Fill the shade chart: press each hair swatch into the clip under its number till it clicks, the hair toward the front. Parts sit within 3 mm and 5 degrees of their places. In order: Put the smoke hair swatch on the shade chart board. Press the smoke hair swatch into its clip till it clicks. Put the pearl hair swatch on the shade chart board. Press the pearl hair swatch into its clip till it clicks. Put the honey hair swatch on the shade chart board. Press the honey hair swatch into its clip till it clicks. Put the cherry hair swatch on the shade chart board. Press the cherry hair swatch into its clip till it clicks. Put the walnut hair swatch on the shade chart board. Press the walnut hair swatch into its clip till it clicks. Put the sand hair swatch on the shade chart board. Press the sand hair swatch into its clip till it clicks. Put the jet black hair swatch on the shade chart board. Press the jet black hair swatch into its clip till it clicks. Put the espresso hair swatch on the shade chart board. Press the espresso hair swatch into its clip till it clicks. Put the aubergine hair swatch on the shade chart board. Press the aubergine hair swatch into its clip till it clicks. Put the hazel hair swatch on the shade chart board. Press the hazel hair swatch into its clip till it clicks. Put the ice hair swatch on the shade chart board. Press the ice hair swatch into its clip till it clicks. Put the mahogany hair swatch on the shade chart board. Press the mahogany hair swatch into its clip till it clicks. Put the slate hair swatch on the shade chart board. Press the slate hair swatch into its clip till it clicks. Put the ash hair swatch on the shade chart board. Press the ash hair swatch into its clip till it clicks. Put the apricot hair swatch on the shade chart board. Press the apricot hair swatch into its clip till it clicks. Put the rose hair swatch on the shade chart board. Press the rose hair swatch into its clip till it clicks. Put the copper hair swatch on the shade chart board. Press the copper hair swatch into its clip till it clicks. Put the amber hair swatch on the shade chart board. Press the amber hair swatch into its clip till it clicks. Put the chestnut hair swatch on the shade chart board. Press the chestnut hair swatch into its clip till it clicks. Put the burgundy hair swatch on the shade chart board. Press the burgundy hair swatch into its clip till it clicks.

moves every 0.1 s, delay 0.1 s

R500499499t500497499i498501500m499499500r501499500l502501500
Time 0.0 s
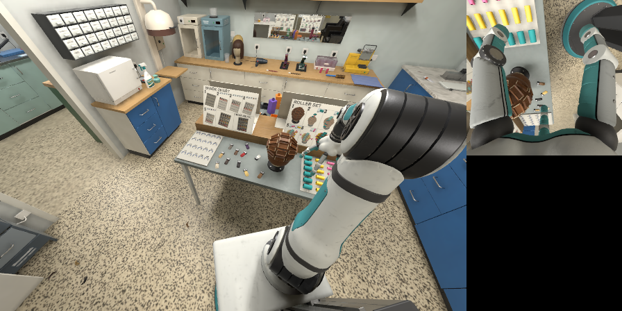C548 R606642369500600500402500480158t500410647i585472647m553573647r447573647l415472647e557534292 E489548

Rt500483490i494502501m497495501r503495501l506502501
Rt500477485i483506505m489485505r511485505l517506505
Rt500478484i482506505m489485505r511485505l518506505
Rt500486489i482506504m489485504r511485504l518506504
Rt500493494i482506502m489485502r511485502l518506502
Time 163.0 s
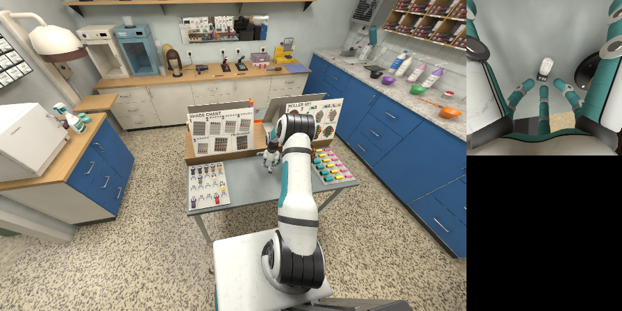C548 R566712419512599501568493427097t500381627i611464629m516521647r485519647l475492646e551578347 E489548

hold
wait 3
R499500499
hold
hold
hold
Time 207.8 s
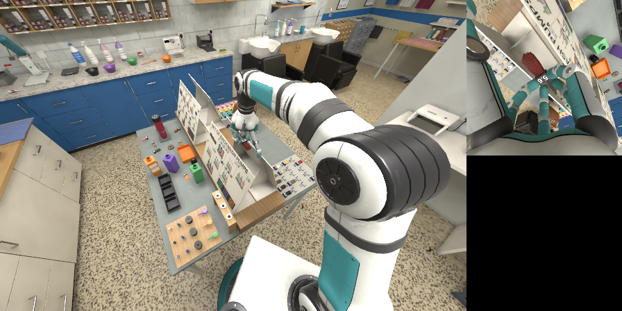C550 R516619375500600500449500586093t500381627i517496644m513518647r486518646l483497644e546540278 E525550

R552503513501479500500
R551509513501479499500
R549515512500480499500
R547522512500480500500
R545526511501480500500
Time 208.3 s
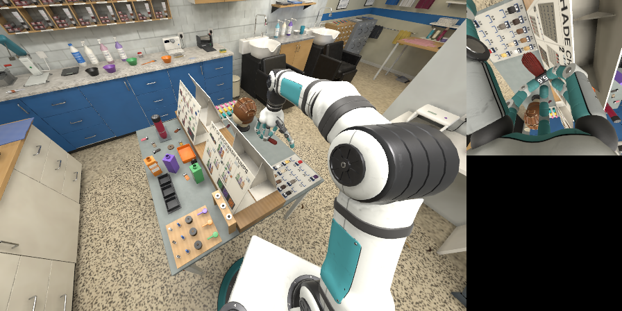C550 R543623383500600499421500561093t500381627i517496644m513518647r486518646l483497644e554542283 E525550

R543529510501480499500
R541532510500480499500
R539535510500481500500
R538537510501481500500
R537537510501481500500
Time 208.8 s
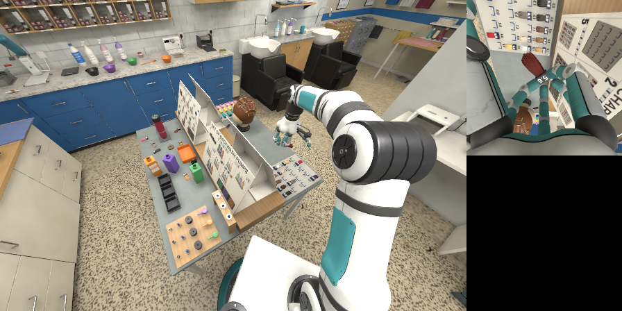C550 R566640390500600499404500527093t500381627i517496644m513518647r486518646l483497644e561548293 E525550

R536538509501482499500
R535539509501482499500
R533540509501483500500
R533540509501483500500
R533541509501484500500
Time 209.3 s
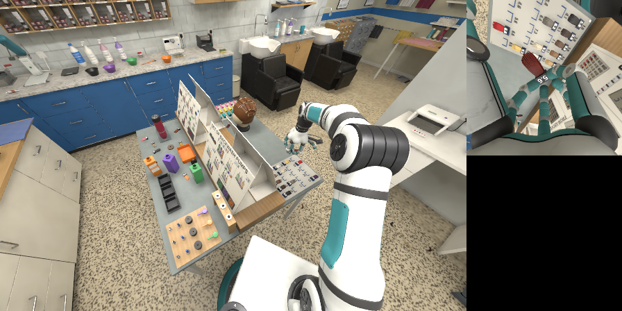C550 R585662396500600499400500493093t500381627i517496644m513518647r486518646l483497644e569559304 E525550

R533541508501485500500
R532541508501485499500
R532542508501486499500
R531542509500487500500
R531543509500488500500
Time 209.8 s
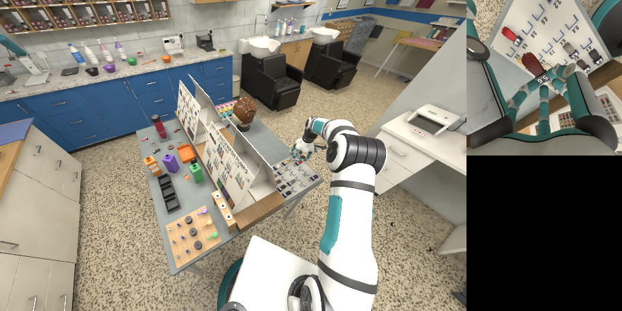C550 R602685402500600500407500464093t500381627i517496644m513518647r486518646l483497644e579576314 E525550

R530543508501489500500
R528541507501492500500
R524537507501495499500
R518528505
R511519503
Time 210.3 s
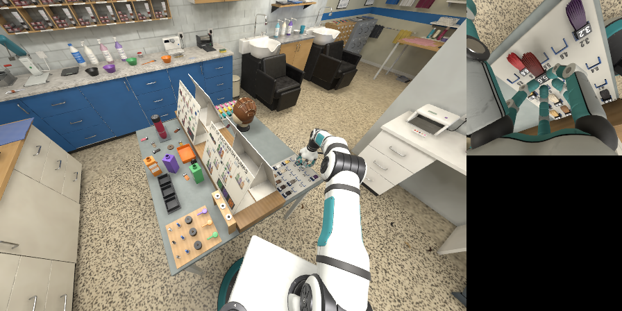C550 R617708407500600499414499448093t500381627i517496644m513518647r486518646l483497644e587602320 E525550

R506510501
R503504499
R502500499501500500500
hold
hold
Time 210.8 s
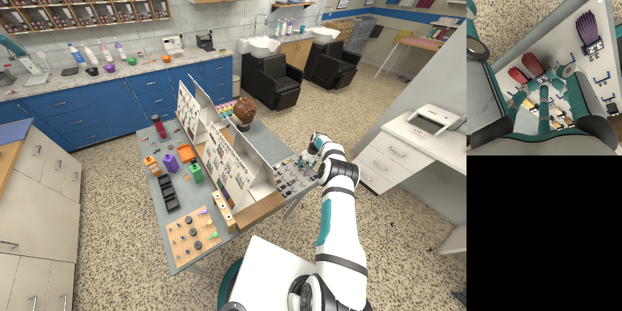C550 R621714408500600500415500448093t500381627i517496644m513518647r486518646l483497644e589609321 E525550

hold
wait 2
R498504497500501500500
R496508496500503500500
R497508497
R499504498
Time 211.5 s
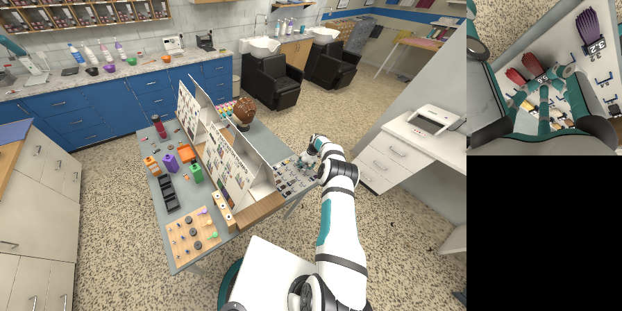C550 R620717407500600500414500450093t500381627i517496644m513518647r486518646l483497644e588610321 E525550

hold
hold
hold
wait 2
Ri506498499l494498499
hold
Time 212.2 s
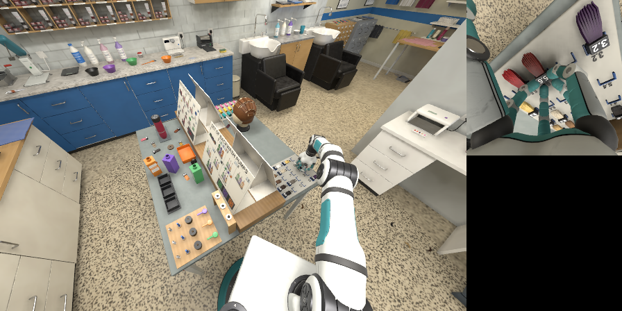C550 R620718407500600500413500450093t500381627i517497644m513518647r486518646l483497644e588610321 E525550

Ri506498499l494498499
Ri507497500l493497500
Ri505497502l495497502
R500499498i502498503l497497504
Rl500497503
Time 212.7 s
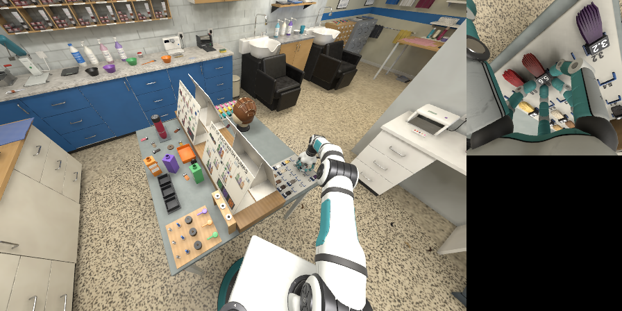C550 R620718407500600500413500450093t500381627i526494643m513518647r486518646l476494642e588610321 E525550

Rl500496503
Rl498495503
Rl495496503
Rl491497503
Rl489499503
R501498500l487501502
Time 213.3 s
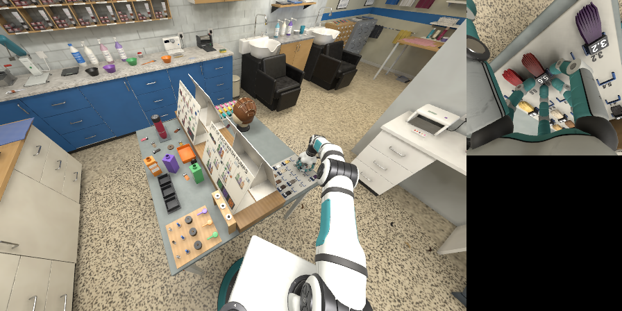C550 R620718407500600500413500450093t500381627i526493646m513518647r486518646l477491646e588610321 E525550

R502490504l487502501
R504482508l488503500
R507488512500499500500
R508499511l504499500
R503507504i499499500l509498500
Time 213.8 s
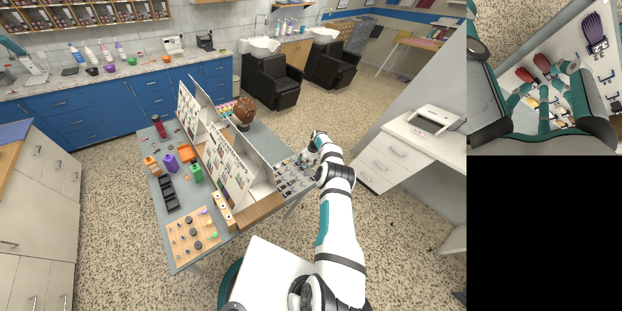C550 R622714411500600500414500450093t500381627i526493646m513518647r486518646l464495646e589614321 E525550

R498508497l509498500
R497508496l506499500
R498510497m501502502
Rm502505504
R500508498i500500501m502506504
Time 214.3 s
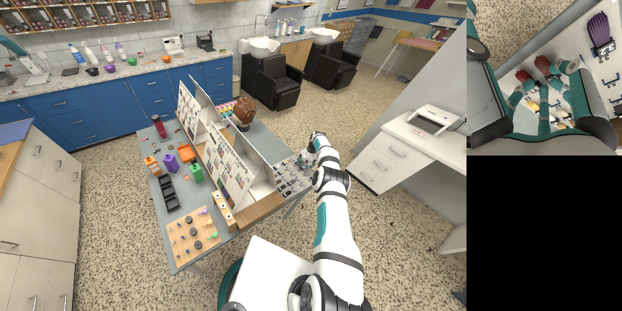C550 R622716412500600499414500450091t500381627i525492646m512515644r486518646l474492647e589621322 E525550

Rm501508504
Rm501509504
R500507499m501509504
R502500500m500510504
R503491501m500509504
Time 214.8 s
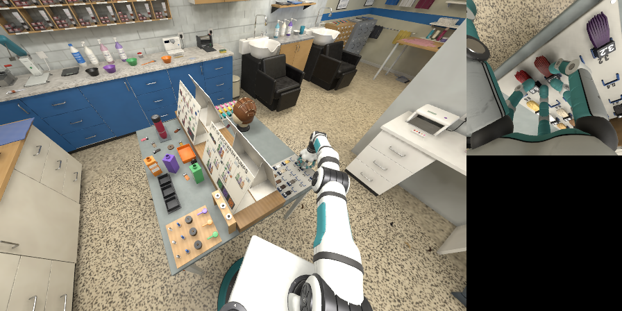C550 R622716412500600499414500450091t500381627i525492647m512516644r486518646l475492647e589622322 E525550

R502475500501501500500m500508504
R501458496501502500500m502502502
R501449489501503500500m502496500
R502449482500504500500m501494499
R502451476500504500500m500495498
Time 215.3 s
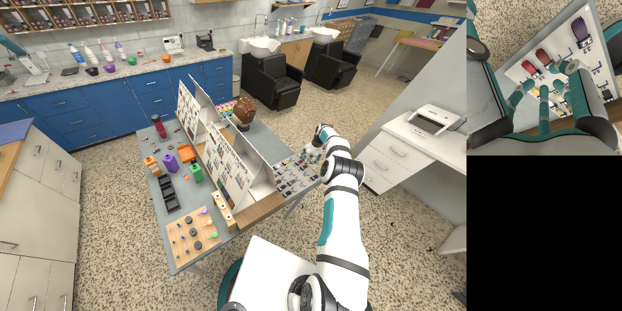C550 R623698410500600500412500453095t500381627i525492647m513522648r486518646l475492647e589605320 E525550

R502455470500505500500
R503460464499505500500
R505465459499505500500
R505471456499506501500
R504475453499506501500
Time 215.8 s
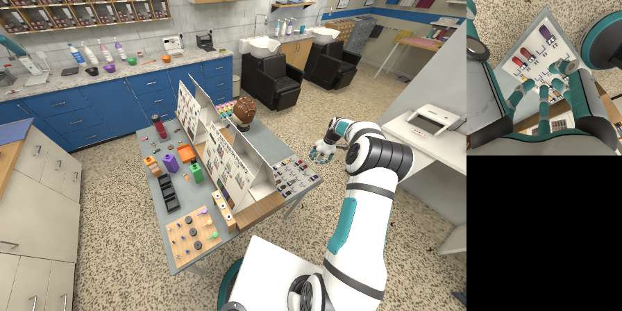C550 R625677392501600501408501461093t500381627i525492647m513518646r486518646l475492647e588573308 E525550

R505480450499506500500
R505483449500505500500
R505486448500505500500
R505489447499505500500
R505492448499504501500
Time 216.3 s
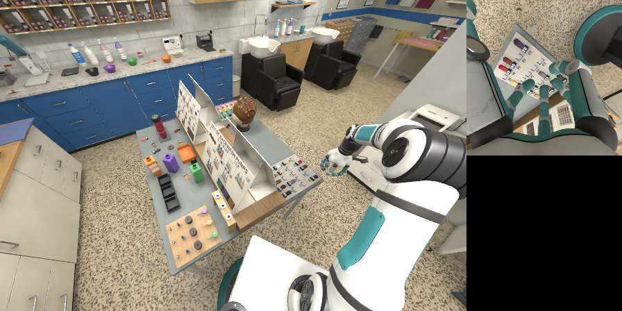C550 R628667365500600501404501471093t500381627i525492647m513518646r486518646l475492647e586552290 E525550

R505494450499503501500
R504496457499502500500
R503497467499502500500
R501499482
R500499493
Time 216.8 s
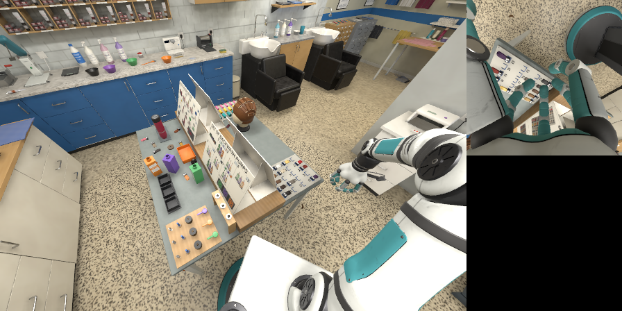C550 R630665344500600500403500476093t500381627i525492647m513518646r486518646l475492647e584542277 E525550

hold
hold
B498501500
B493505500
R500499499 B486511500
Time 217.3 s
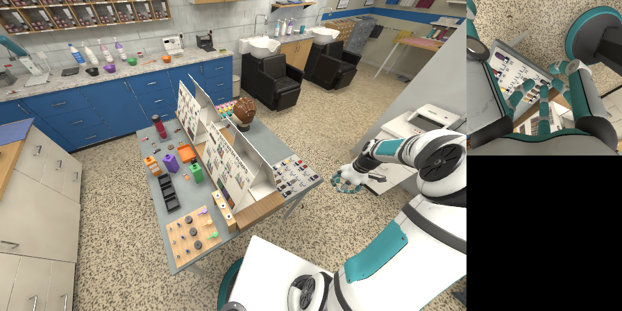C550 R629665343500600500403500476093t500381627i525492647m513518646r486518646l475492647e583542275 E525550

B479518500
B472523500
B466528499
B461531499
B457534499
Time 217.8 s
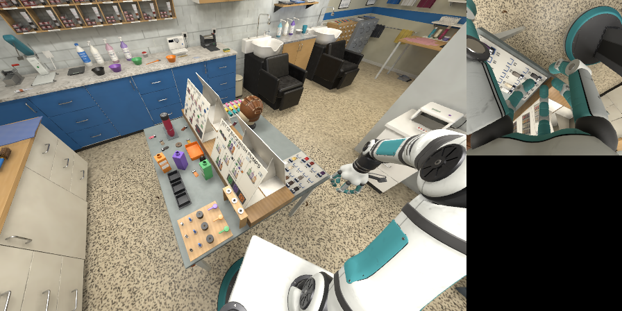C550 R629665343500600500403500476093t500381627i525492647m513518646r486518646l475492647e585542276 E525550

B454536500
B453538500
B453538499
B455537499
B457534500
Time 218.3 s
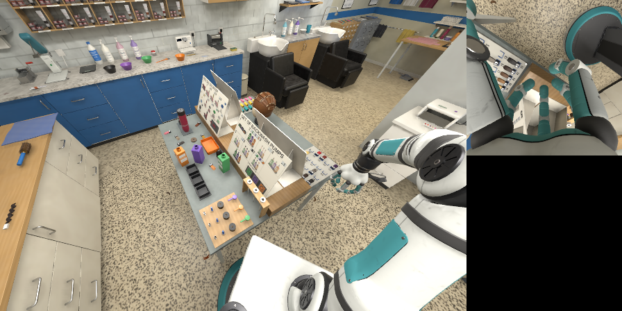C550 R630665343500600500403500476093t500381627i525492647m513518646r486518646l475492647e587542277 E525550

B460531500
B465528499
B471524499
R501500499 B477519500
B484513500
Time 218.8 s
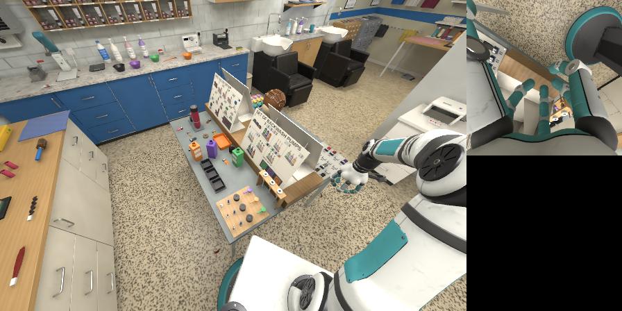C550 R630665343500600500403500476093t500381627i525492647m513518646r486518646l475492647e586542277 E525550

B492507500
B496504500
B493508500
B487516500
B480525500
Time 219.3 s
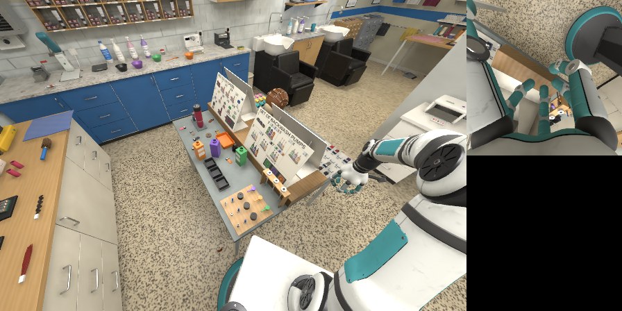C550 R629666343499600500403499476093t500381627i525492647m513518646r486518646l475492647e583542276 E525550

B474533499
B469538499
B467540500
B467540500
B469539499
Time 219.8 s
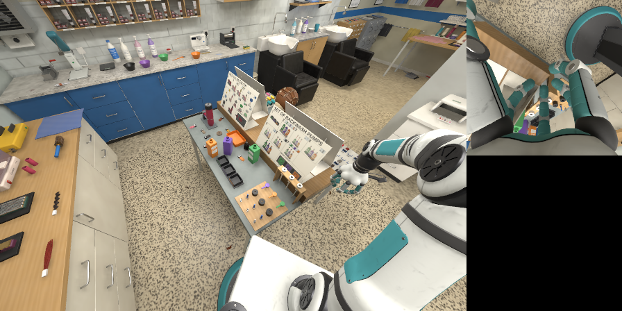C550 R630665343500600500403500476093t500381627i525492647m513518646r486518646l475492647e586542276 E525550

B472536499
B476530500
B481523500
B488515500
B495507500
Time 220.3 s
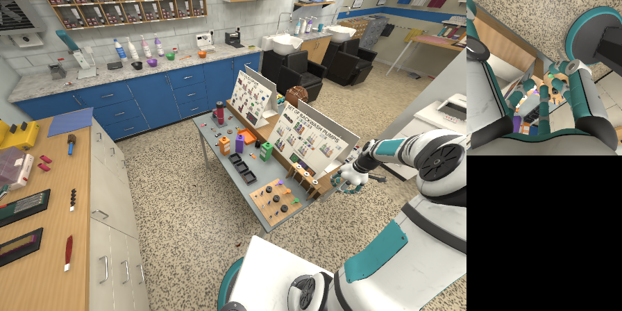C550 R630665343500600500403500476093t500381627i525492647m513518646r486518646l475492647e586542276 E525550

B498507500
B498516500
B496529500
B493539500
B491547499
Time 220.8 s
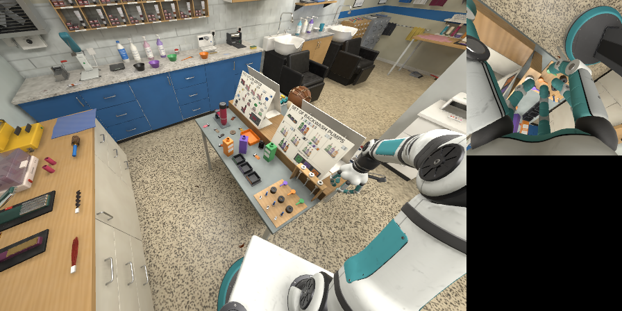C550 R629666343499600500403499476093t500381627i525492647m513518646r486518646l475492647e584542275 E525550

B491552499
B491554500
B492552500
B492547499
B493540500
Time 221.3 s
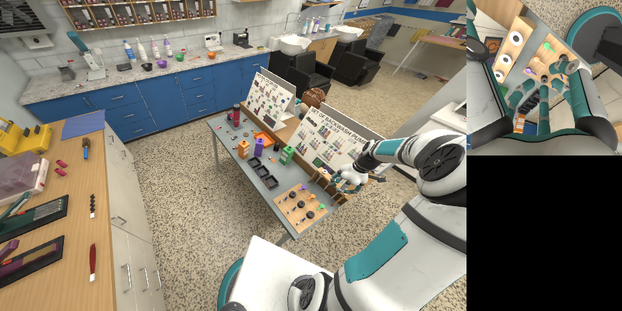C550 R630665343500600500403500476093t500381627i525492647m513518646r486518646l475492647e587542275 E525550

B495530500
B497519500
B499509500
B503509500
B508519500
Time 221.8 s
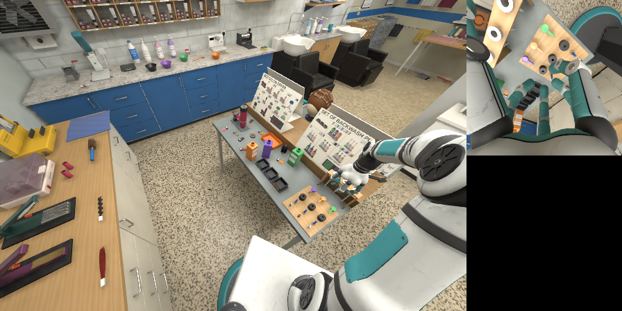C550 R631665343500600500403500476093t500381627i525492647m513518646r486518646l475492647e584542276 E525550

B513533500
B517545500
B521552500
B522555500
B521554500
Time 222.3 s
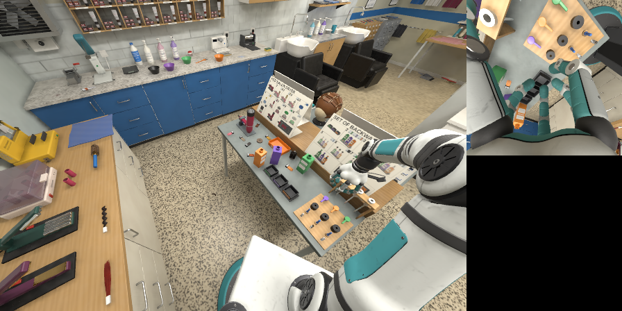C550 R630665343500600500403500476093t500381627i525492647m513518646r486518646l475492647e586542274 E525550

B519549500
B516541501
B511529501
B506516500
B504508500
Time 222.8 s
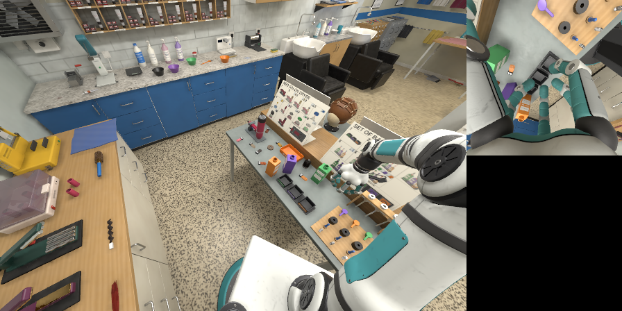C550 R631665342500600499403500476093t500381627i525492647m513518646r486518646l475492647e585542274 E525550

B510511500
B521522500
B530534500
B534540500
B535540499
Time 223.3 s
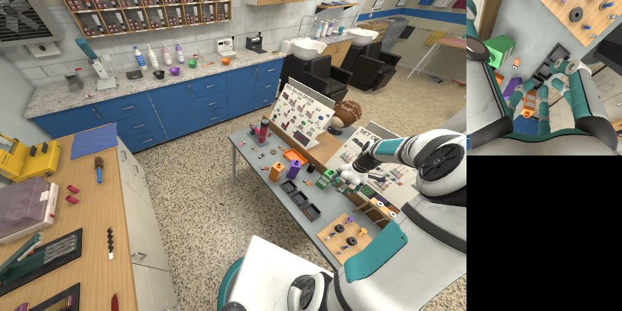C550 R629665344500600500403500476093t500381627i525492647m513518646r486518646l475492647e584542274 E525550

B531534499
B522525500
B511513500
hold
hold
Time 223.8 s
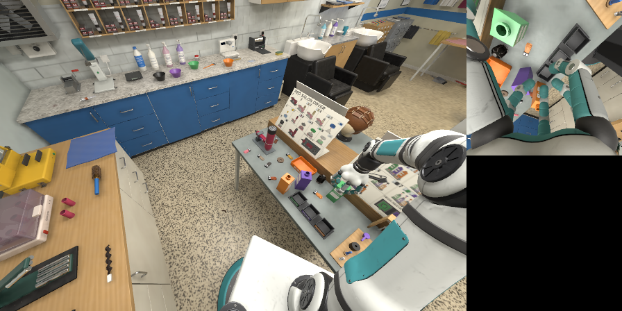C550 R630665342500600499403500476093t500381627i525492647m513518646r486518646l475492647e584542274 E525550

hold
hold
hold
hold
hold
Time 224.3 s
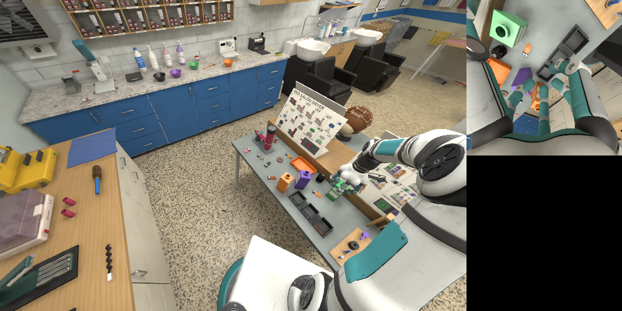C550 R630665343500600500403500476093t500381627i525492647m513518646r486518646l475492647e584542276 E525550

R500499499
R497500502
R494501505
R493501506
R493501506
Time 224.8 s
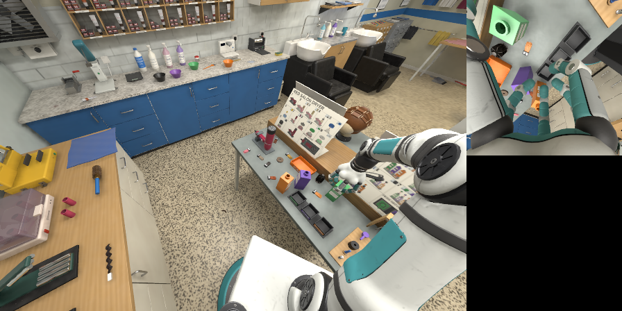C550 R628666345500600500403500476093t500381627i525492647m513518646r486518646l475492647e583542276 E525550

R490502509500499500500
R486503514500498500500
R478505522500497500500
R470508529500495500500
R465510535501494500500
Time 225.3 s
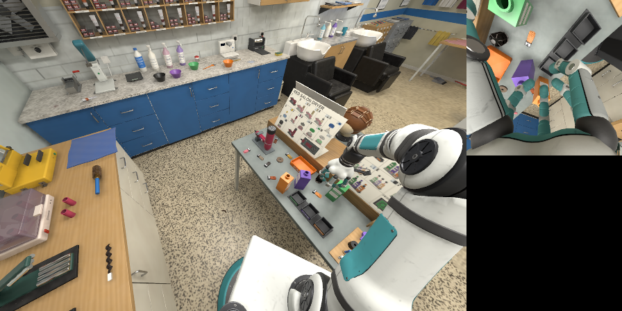C550 R619668354500600499404500472093t500381627i525492647m513518646r486518646l475492647e581544281 E525550

R463511536501493500500
R463511536501492500500
R464512536501492501500
R465513535500492501500
R465514535500491500500
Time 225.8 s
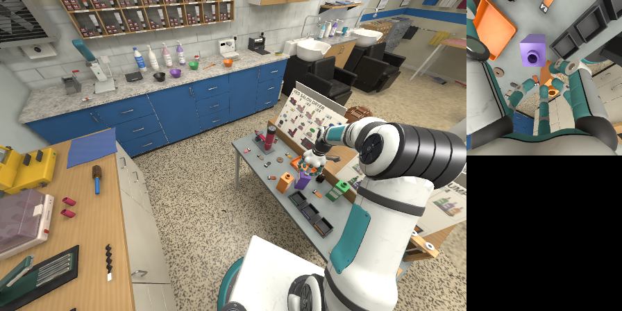C550 R599675373500600499409500459093t500381627i525492647m513518646r486518646l475492647e576551293 E525550

R465515535501491500500
R465516535501491500500
R466517534501492501500
R466519534501492501500
R467522533501492500500
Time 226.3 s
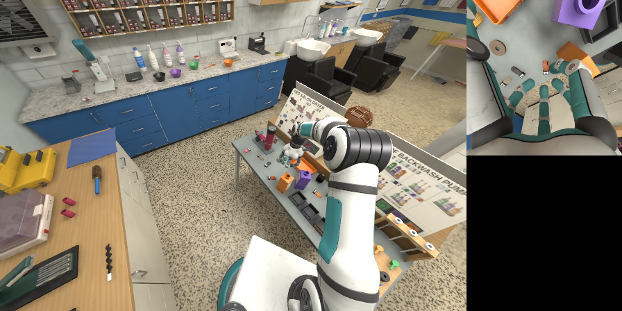C550 R580684393500600499417499445093t500381627i525492647m513518646r486518646l475492647e569564307 E525550

R468525532501492500500
R470528530501492500500
R472532528501493500500
R477535522501495501500
R484535516501496501500
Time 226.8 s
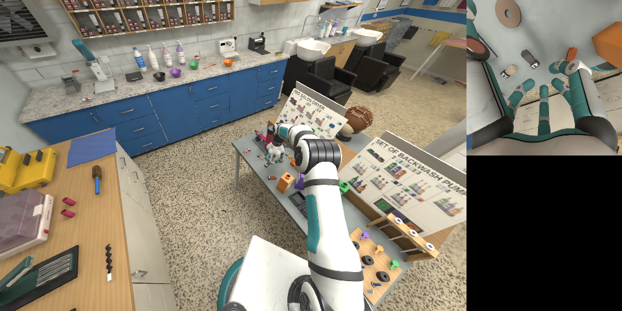C550 R563700410500600499425500433093t500381627i525492647m513518646r486518646l475492647e561585320 E525550

R491528509
R496520503502499500500
R500511500
R501504499
R501501499
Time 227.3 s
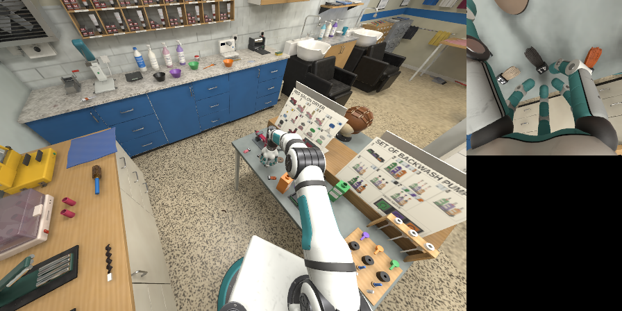C550 R559712413500600500428500431093t500381627i525492647m513518646r486518646l475492647e559598324 E525550

R501500498500500500500
hold
hold
R499505499
R498512499
R499515498
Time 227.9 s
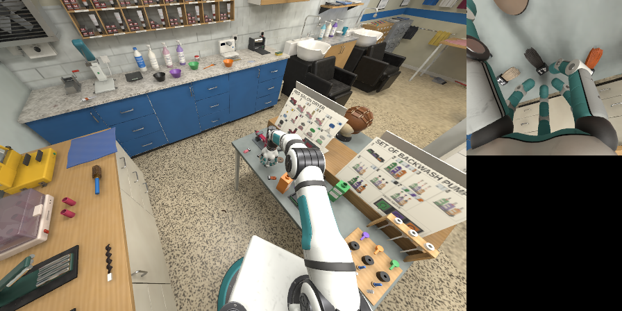C550 R559714413500600500428500431093t500381627i525492647m513518646r486518646l475492647e559600325 E525550

R500513499
R500510498
R500506499
R500502499
hold
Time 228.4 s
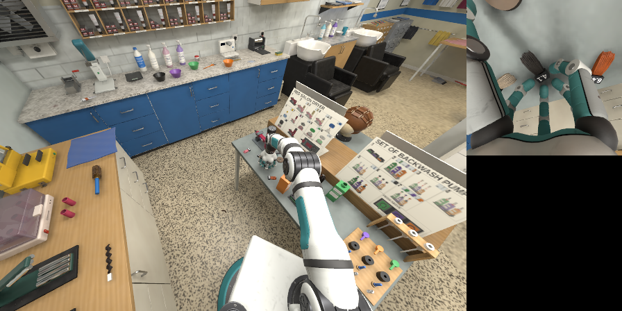C550 R559720413500600500428500431093t500381627i525492647m513518646r486518646l475492647e559605326 E525550

hold
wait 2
Ri493502500l507502500
Ri486504493l514504493
R501499498i486504493l514504493
Ri487504492l513504492
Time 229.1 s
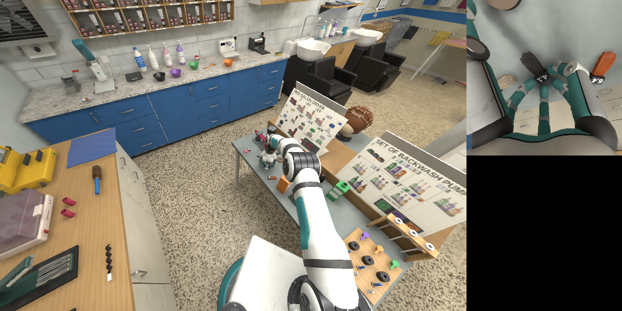C550 R559721413500600500428500431093t500381627i520494646m513518646r486518646l480494646e559605326 E525550

Ri487503492l513503492
Rl514502492
Rl513500493
Ri487501493
hold
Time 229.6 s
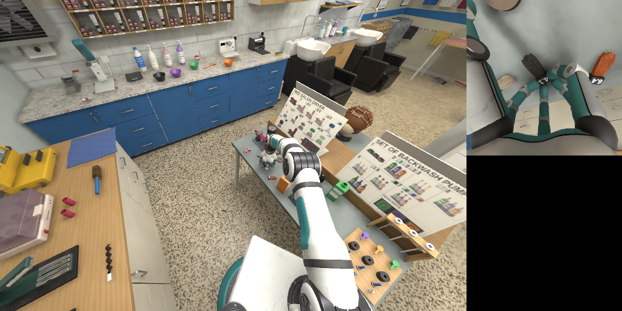C550 R559721413500600500428500431093t500381627i517497643m513518646r486518646l483497643e559605326 E525550

hold
R500495499
R500490499
R501483498
R503476496
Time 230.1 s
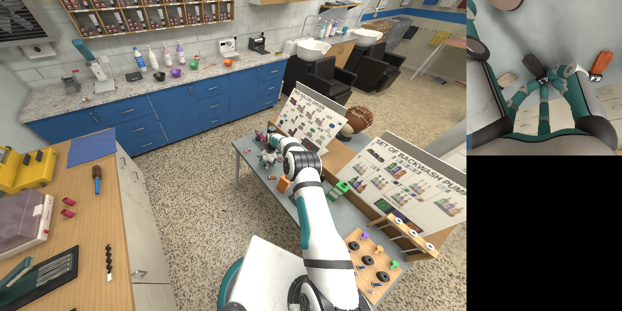C550 R559718413500600500428500431093t500381627i517496643m513518646r486518646l483496643e559603325 E525550

R506465493500502500500
R509458488500503500500
R513455483500503500500
R518457478499504500500
R522460474499504500500
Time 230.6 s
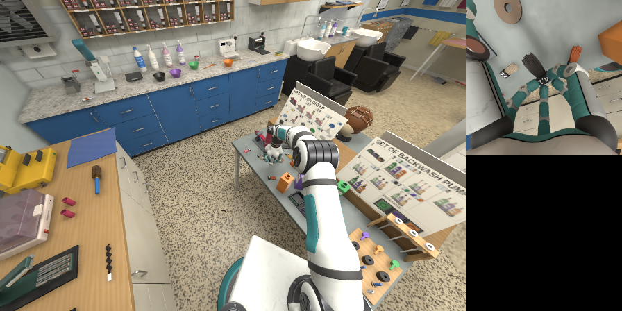C550 R564699408500600501425501434093t500381627i517496643m513518646r486518646l483496643e560586321 E525550

R525465470500504500500
R527469467500504500500
R529473465499505500500
R530477464499505500500
R531480463499505500500
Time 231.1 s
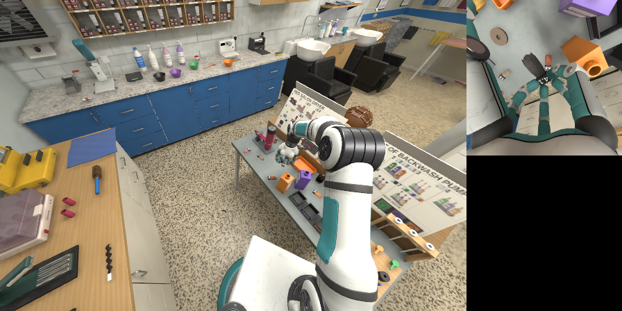C550 R578682391500600501419500441093t500381627i517496643m513518646r486518646l483496643e566564308 E525550

R532482462499505500500
R533485461499505500500
R533487461500505500500
R533489461500505500500
R533490461499505500500
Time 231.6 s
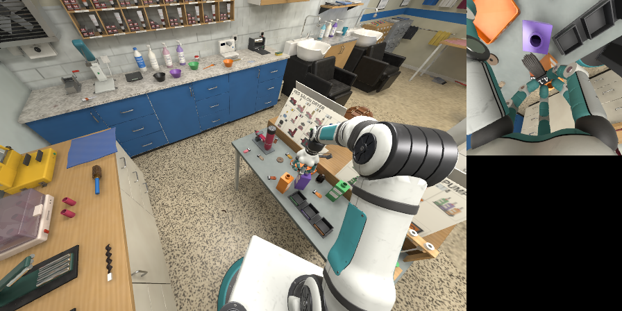C550 R595674371500600501414500449093t500381627i517496643m513518646r486518646l483496643e573551294 E525550

R533491460499505500500
R533493460499504500500
R533494460500504499500
R533495461500504499500
R532495462499503500500
